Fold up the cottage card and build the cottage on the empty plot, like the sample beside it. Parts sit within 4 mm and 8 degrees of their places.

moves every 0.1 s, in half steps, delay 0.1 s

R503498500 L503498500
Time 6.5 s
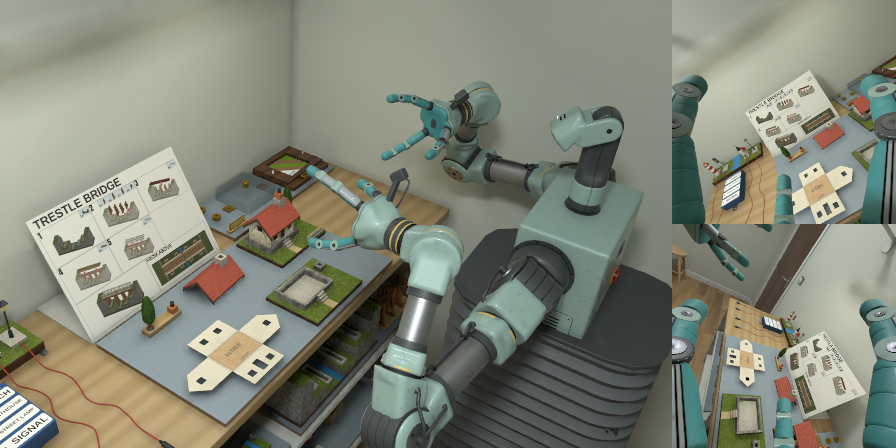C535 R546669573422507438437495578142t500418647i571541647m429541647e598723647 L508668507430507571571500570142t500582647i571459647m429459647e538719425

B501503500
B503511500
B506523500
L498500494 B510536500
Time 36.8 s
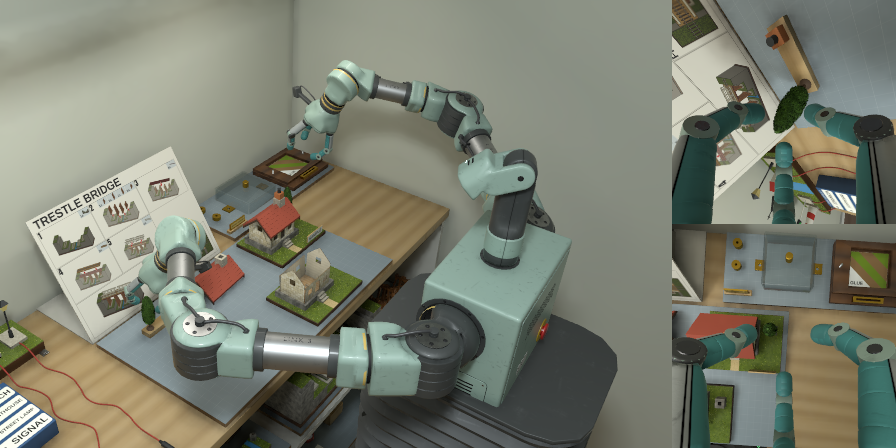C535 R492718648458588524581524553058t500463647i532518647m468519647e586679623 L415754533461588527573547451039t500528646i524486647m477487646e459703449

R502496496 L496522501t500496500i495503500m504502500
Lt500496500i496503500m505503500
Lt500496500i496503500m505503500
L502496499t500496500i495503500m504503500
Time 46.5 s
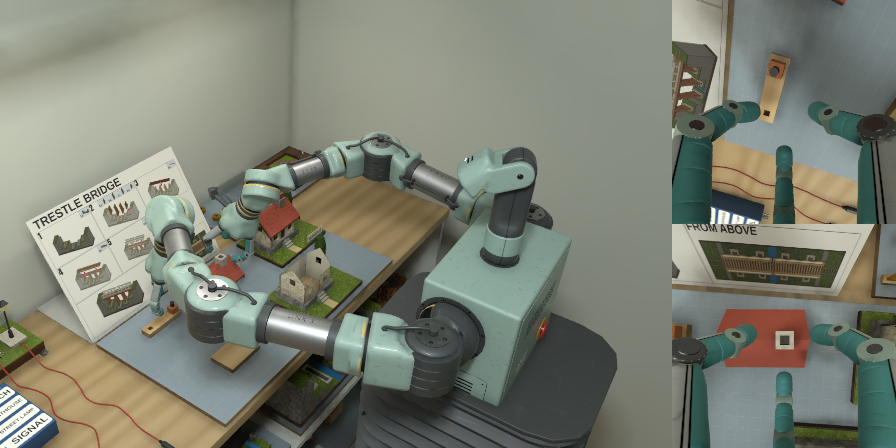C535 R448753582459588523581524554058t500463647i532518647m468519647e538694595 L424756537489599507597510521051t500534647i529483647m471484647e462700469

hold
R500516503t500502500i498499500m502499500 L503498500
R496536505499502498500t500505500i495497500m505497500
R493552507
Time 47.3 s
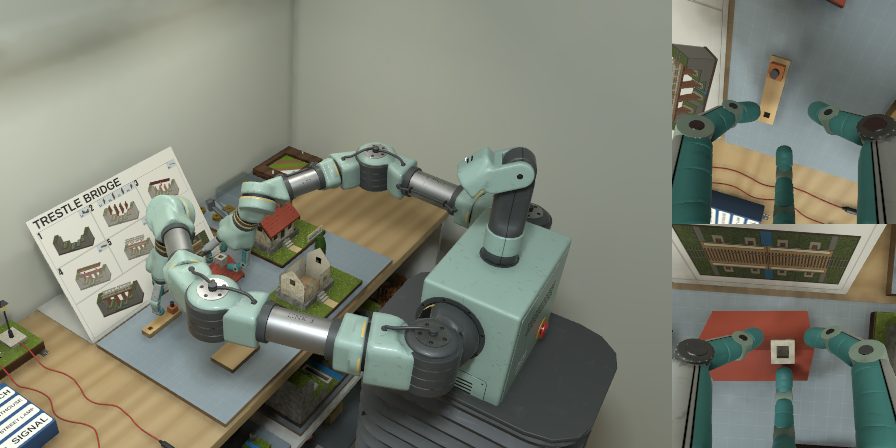C535 R446762584460588523582523553042t500471647i525515647m475515647e537700593 L424756537489599507597510520051t500534647i529483647m471484647e462700469

Rt500505500i495497500m505497500
Rt500505500i495497500m505497500 L504496499
Rt500505500i495497500m505497500
Rt500505500i495497500m505497500
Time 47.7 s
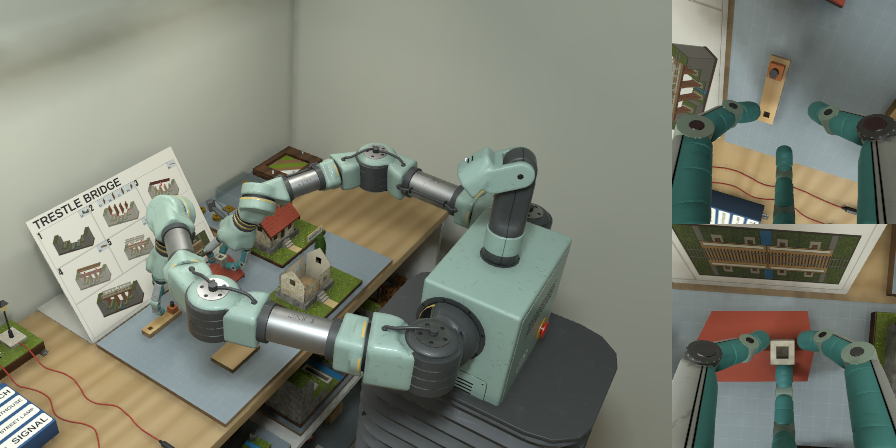C535 R446762584460588523581523553029t500477647i519511647m481511647e537700593 L424756537489599507597510520051t500534647i529483647m471484647e462700469

Rt500505500i495497500m505497500
Rt500501500i498499499m502499499
R503494500t500505498i492495496m508495496
R503484500t500510495i486492492m513492492
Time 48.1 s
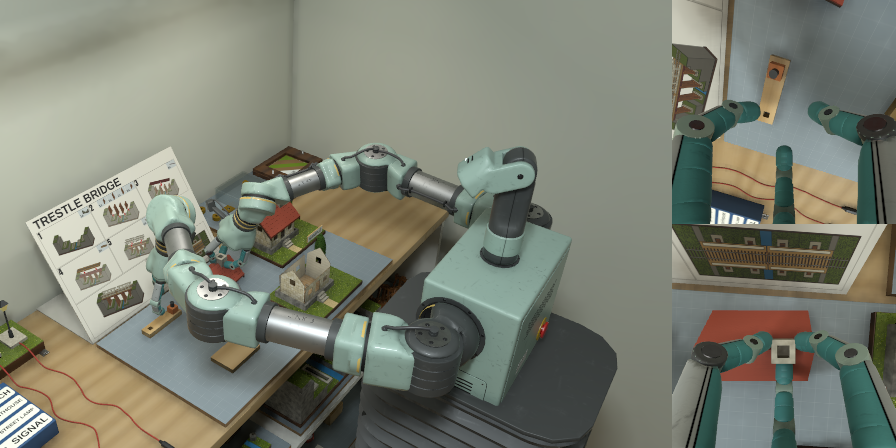C535 R446762584460588523581523553024t500479647i517510647m483510647e537700593 L424756537489599507597510520051t500534647i529483647m471484647e462700469

R504470499t500514493i483490490m517490490
R510450498m516491491
R522434497500502500500i485490491
R541418496m514492492
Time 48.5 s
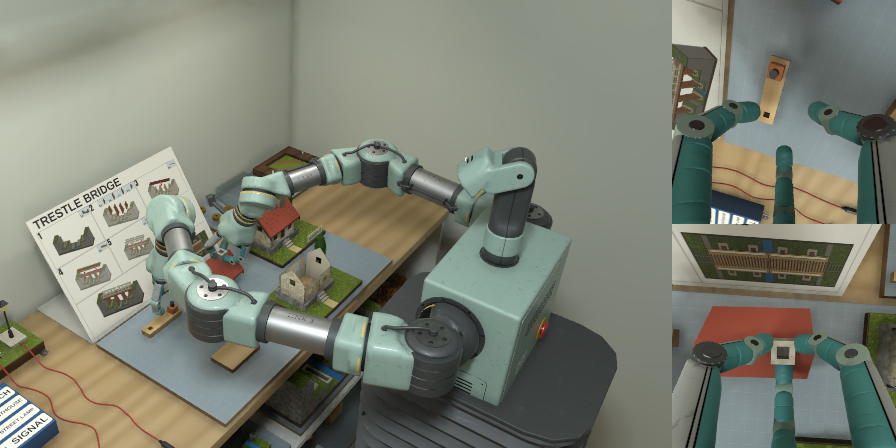C535 R447757584460588523581523553020t500481646i515510646m485509646e537697594 L424756537489599507597510520051t500534647i529483647m471484647e462700469

R563412492500504500500
R585414489
R600422488500504500500
R611434488
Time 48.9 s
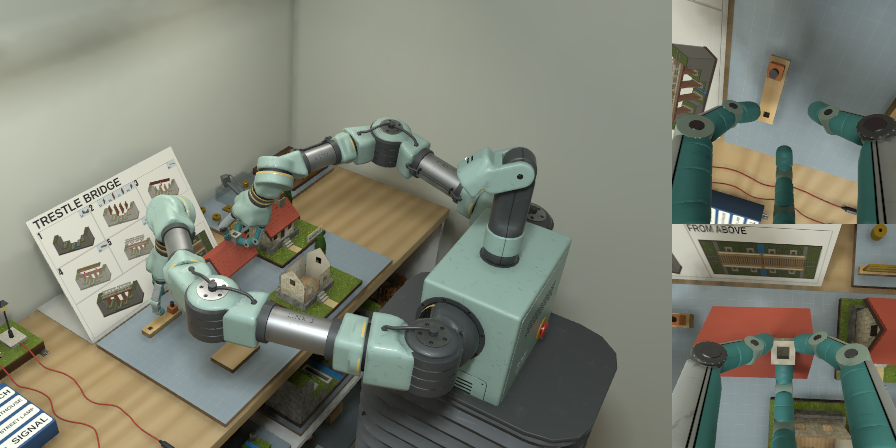C535 R458742582460588524582523552020t500481646i515510646m485509646e543687599 L424756537489599507597510520051t500534647i529483647m471484647e462700469

R616444487499504498500
R620456486499504498500
R622468485499504498500
R623486484499504498500i486489491
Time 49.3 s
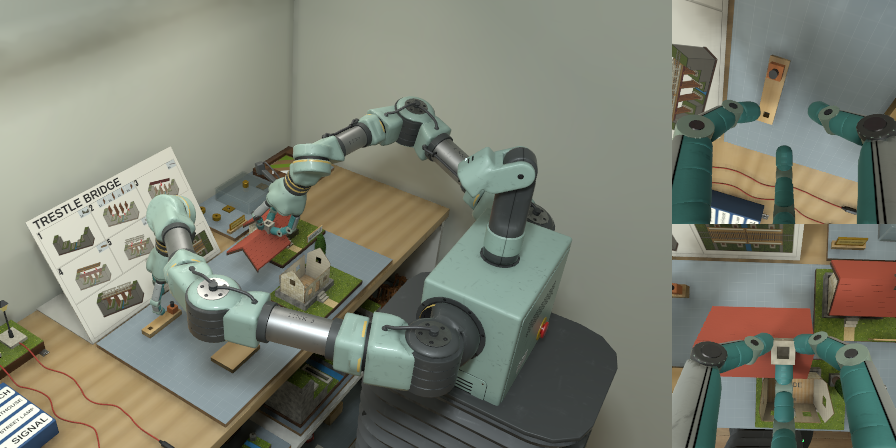C535 R481733580460588525584524550020t500481646i515510646m485509646e559676609 L424756537489599507597510520051t500534647i529483647m471484647e462700469

R621502483499504498500
R603524486
R581542490500504500500
R550550494
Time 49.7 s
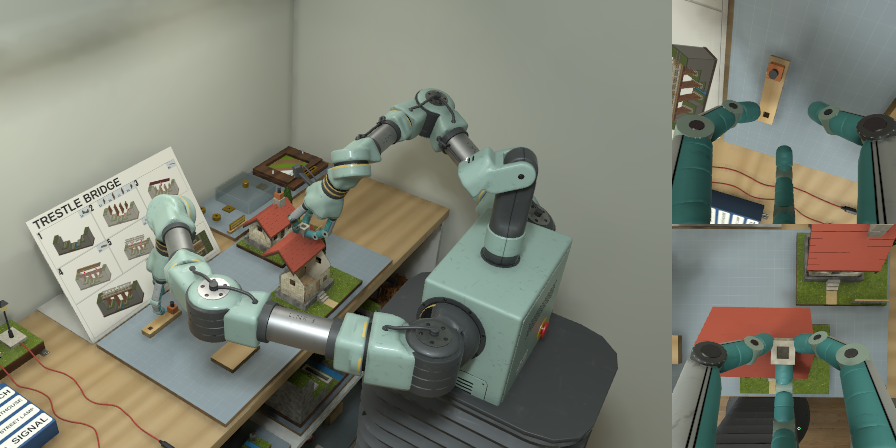C535 R498734578461588526584524548020t500481646i515509646m485509646e567675614 L424756537488599507597510520051t500534647i529483647m471484647e462700469

R527544496
R509526499
R503510498499500498500
hold
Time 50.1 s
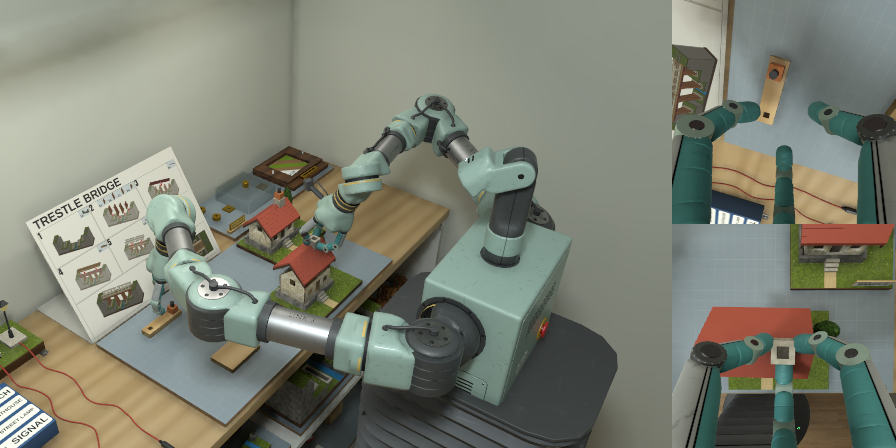C535 R502742578461588526585524547020t500481646i515509646m485509646e569679616 L424756537489599507597510520051t500534647i529483647m471484647e462700469

Ri486488491m514492493
hold
hold
hold
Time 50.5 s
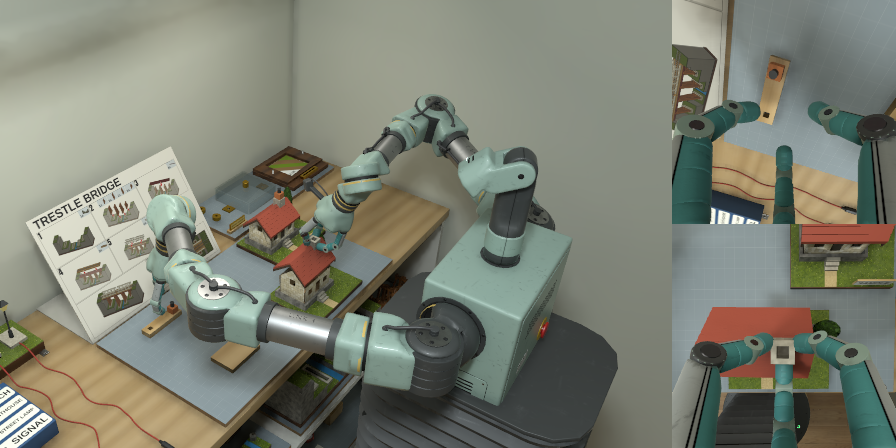C535 R502742578461589526585523547020t500480646i515509646m486509646e568679616 L424756537489599507597510520051t500534647i529483647m471484647e462700469

R500498497
hold
R500498497
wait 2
R502502499496500498500
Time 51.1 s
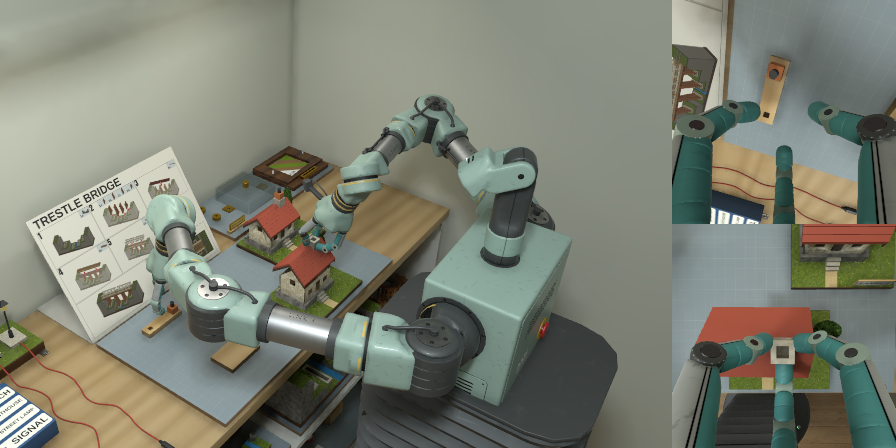C535 R502742577461589526585523547020t500480646i516509646m486508646e568679616 L424756537489599507597510520051t500534647i529483647m471484647e462700469

R503506498492498496500
R503510498489498495500
R503514498492498496500
R502516499
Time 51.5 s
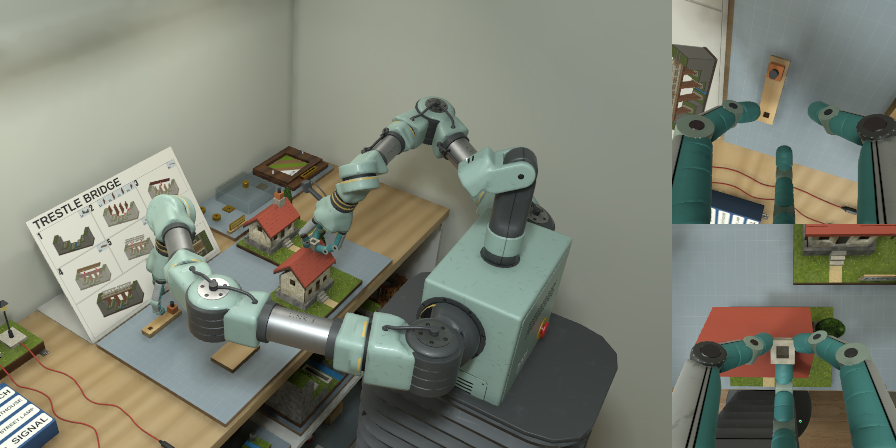C535 R502744577464591521585523547020t500480646i516509646m486508646e569682617 L424756537489599507597510520051t500534647i529483647m471484647e462700469

R502520499499500498500
R502520499
R502518499
R502510499i486488491m512492493
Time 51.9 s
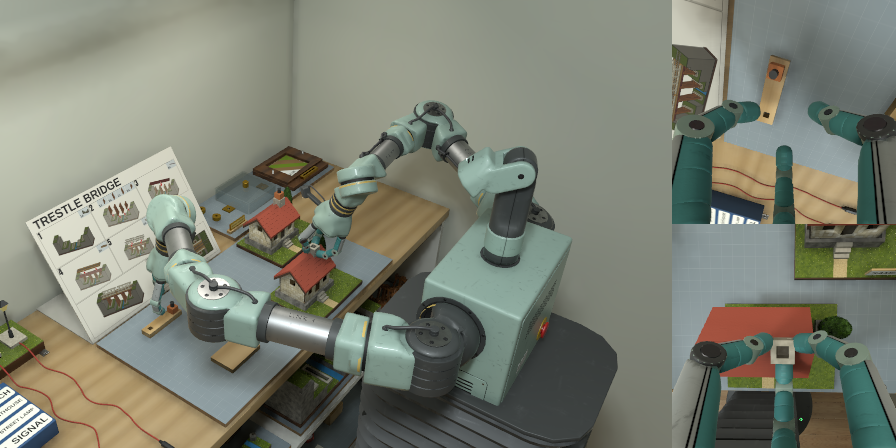C535 R502748577464591520585523547020t500480646i516509646m486508646e569684618 L424756537489599507597510520051t500534647i529483647m471484647e462700469

hold
hold
hold
R502500499t500507497i493494496m506496497 L502500510
R502498499t500501500i499500500m500500501 L503502525
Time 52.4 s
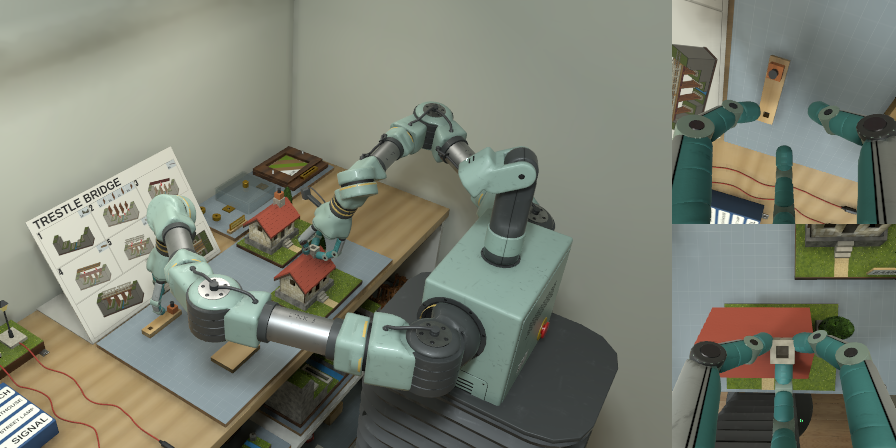C535 R502748577464591521585523547020t500480646i516508646m486508646e569684618 L424756537488599507597510520051t500534647i529483647m471484647e462700469

R502496499t500499500i501501500m499501500 L503510547
R502492499t500497500i502501500m498501500 L503516557501500502500
R504478499t500496499i503501499m497502499 L503522549
R509460499t500492500i508504500m491505500 L503522532
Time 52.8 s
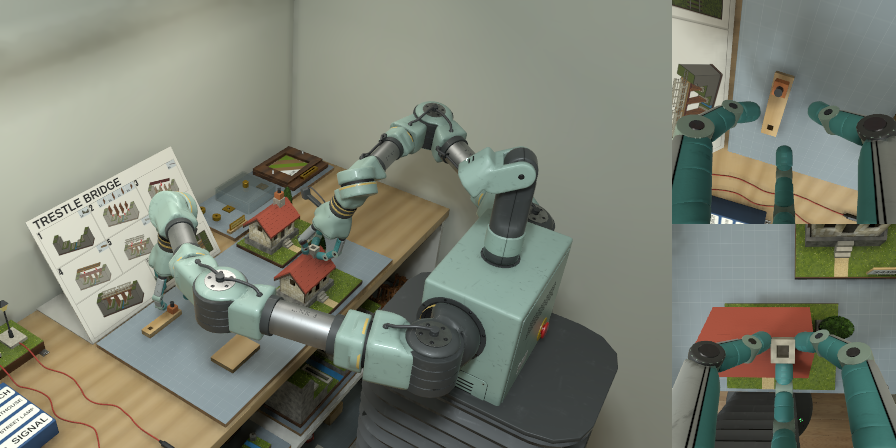C535 R502748577464591521585523547024t500478647i518510646m484509646e569684618 L424758544489599507597510520051t500534647i529483647m471484647e464701477

R532440504t500487500i513508500m486508500 L504514512
R557430511
R587428527t500494500 L503498498
R606434535m496502500
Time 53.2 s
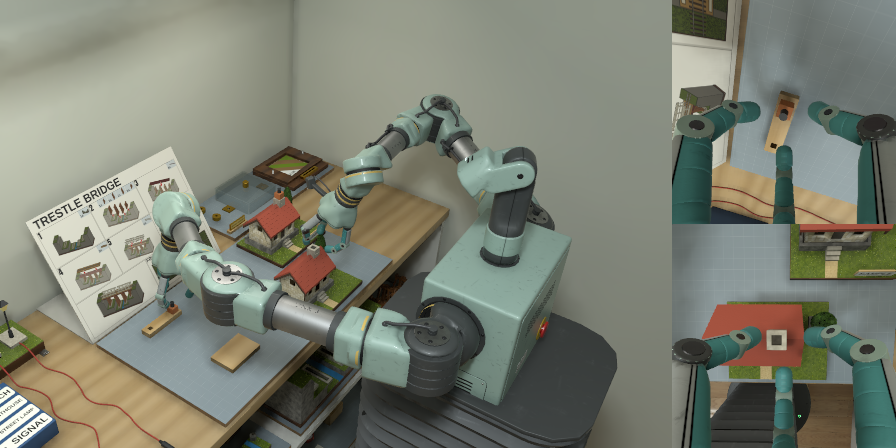C535 R506740578464591521585523547049t500466646i528516646m473516646e573679619 L424761548488599508597510521051t500534647i529483647m471484647e466702482

R619442543
R622448544
R616454543
R604460537
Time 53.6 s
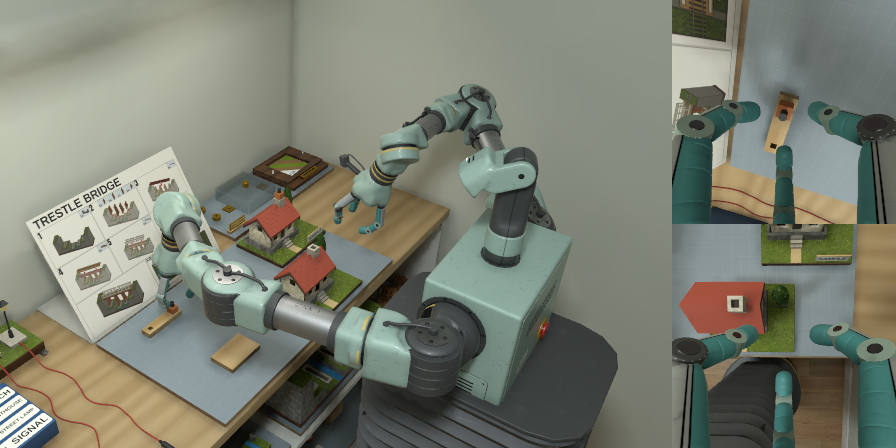C535 R526729585464591520585524547055t500464646i531518646m469518646e595675624 L424761548488599508597510521051t500534647i529483647m471484647e466703482

R581468528
R558478520
R531488510
hold
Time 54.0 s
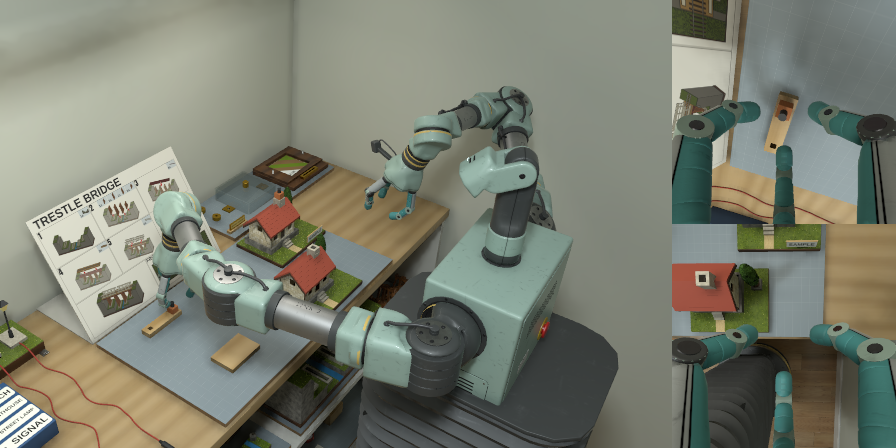C535 R542723592464591520585524547056t500464646i531518646m469518646e617677625 L424761549488599508597510521051t500534647i529483647m471484647e466703482

hold
hold
R500496497
hold
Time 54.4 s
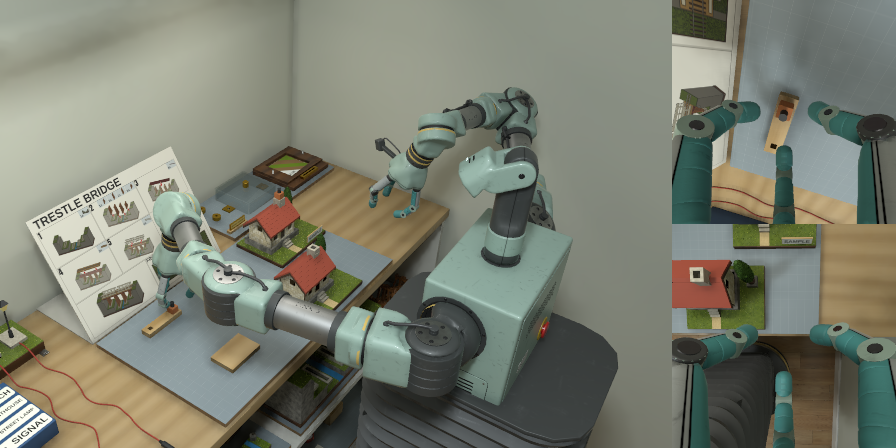C535 R543723592464591520585523547056t500464646i531518646m469518646e617677625 L424761549488599508597510521051t500534647i529483647m471484647e466703482

L501496494
L500496493
hold
hold
hold
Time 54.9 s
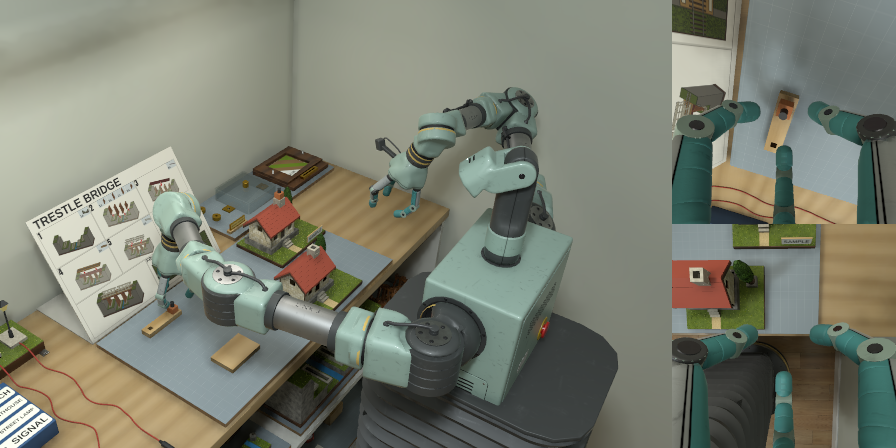C535 R543723592464591520585523547056t500464646i531518646m469518646e617677625 L424761548488599508597510521051t500534647i529483647m471484647e466703482

L500518497t500495500i496502500m504502500
L498536497t500494500i496503500
L496554498t500494500i496503500m504502500
L496550498t500494500i496503500m504502500
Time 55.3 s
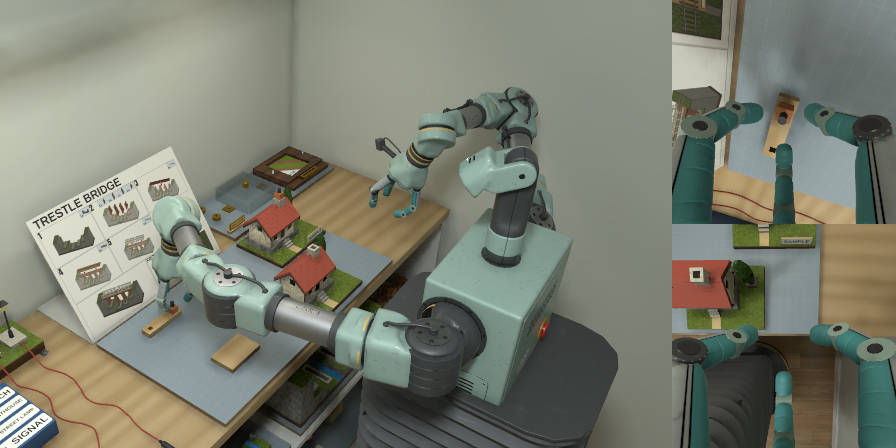C535 R543723592464591520585523547056t500464646i531518646m469518646e617677625 L423766548488599508597510521042t500528647i526485647m474485647e467706482

L499534498t500494500i495502500m504502500
L500514497500500500500t500494500i495502500m504502500
L502500496t500494500i495502500m504503500
Lt500494500i496503500m504503500
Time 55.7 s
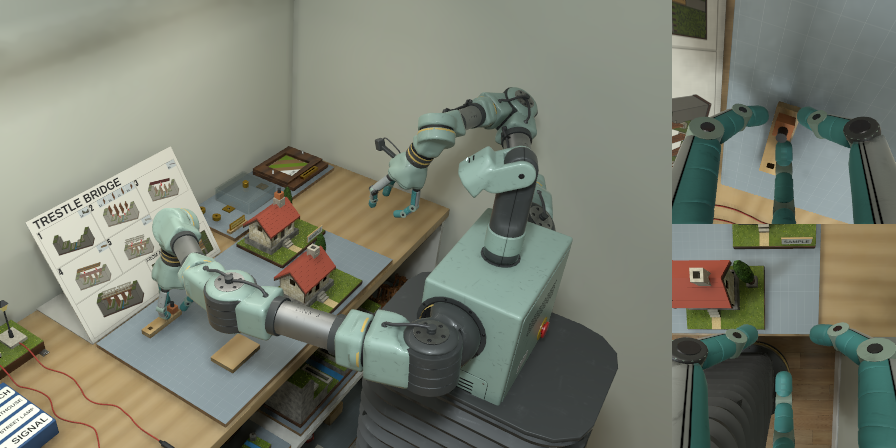C535 R543723592464591520585523547056t500464646i531518646m469518646e617677625 L423771548488599508597510521031t500521647i520488647m479488647e467708483

Lt500494500i496503500m504503500
Lt500494500i496503500m505502500
Lt500494500i495503500m505502500
L499494496t500499499i495503500m505502500
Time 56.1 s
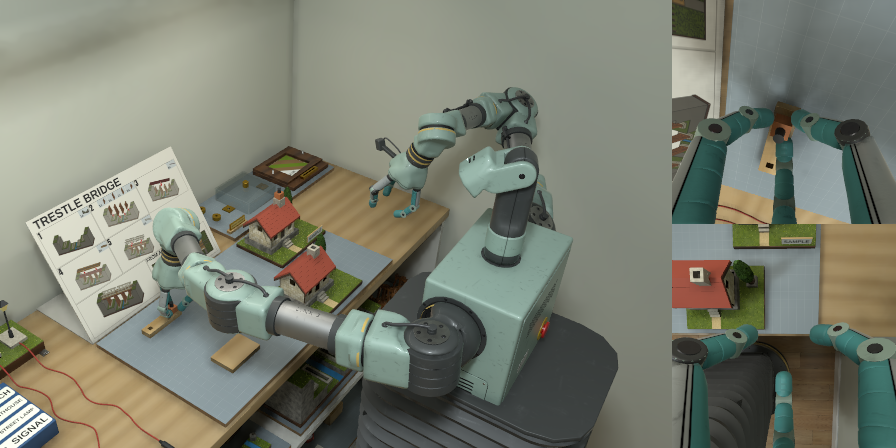C535 R543723592464591521585523547056t500464646i531518646m469518646e617677625 L423771548488599508597510520021t500516648i517490647m483490647e467708483

L499484496t500497498i497501499m502501499
L503470498t500493496i494504496m506504496
L520456503t500489495i490506494m510506494e500486500
L541446510t500489495i489507493m511507494
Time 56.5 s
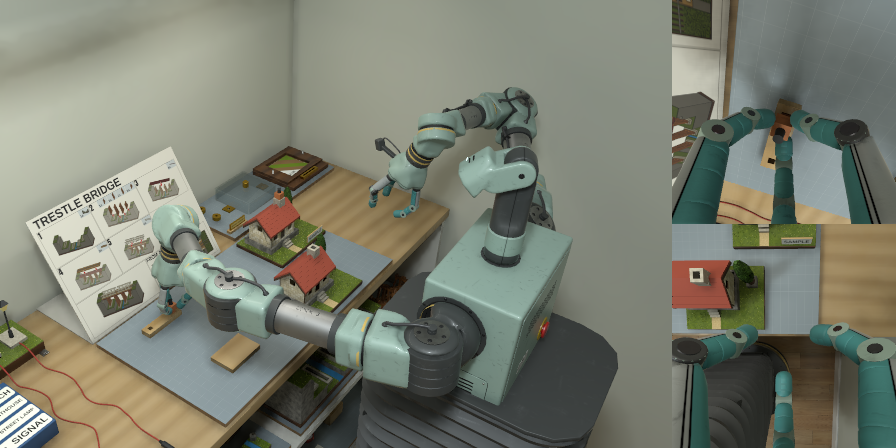C535 R543723592464591520585523547056t500464646i531518646m469518646e617677625 L423768548488599507597510521018t500515647i515491647m484491646e467707483

L571442521
L595440531t500490496i490506495
L610440538
L616442540
